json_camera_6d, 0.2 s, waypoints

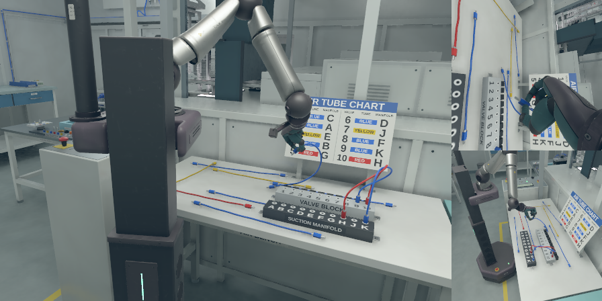R 259 -1 1131, 48 75 45, -39 -28 88, 1, tips 19 34 107, 19 55 109, 6 45 62, -10 43 56, -22 42 51. Base. Camera 554, 2 -96 -29
{"arm": {"position": [0.259, -0.001, 1.131], "rotation": [-0.786, 0.598, -0.158, -0.389, -0.279, 0.878], "gripper": 0.001, "thumb": [0.019, 0.034, 0.107], "index": [0.019, 0.055, 0.109], "middle": [0.006, 0.045, 0.062], "ring": [-0.010, 0.043, 0.056], "little": [-0.022, 0.042, 0.051]}, "base": [0.000, 0.000, 0.000]}

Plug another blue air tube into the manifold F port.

{"arm": {"position": [0.306, 0.055, 1.105], "rotation": [-0.684, 0.726, -0.074, -0.389, -0.277, 0.879], "gripper": 0.000, "thumb": [0.020, 0.056, 0.091], "index": [0.025, 0.031, 0.089], "middle": [0.006, 0.044, 0.063], "ring": [-0.010, 0.043, 0.056], "little": [-0.021, 0.042, 0.051]}, "base": [0.000, 0.000, 0.000]}
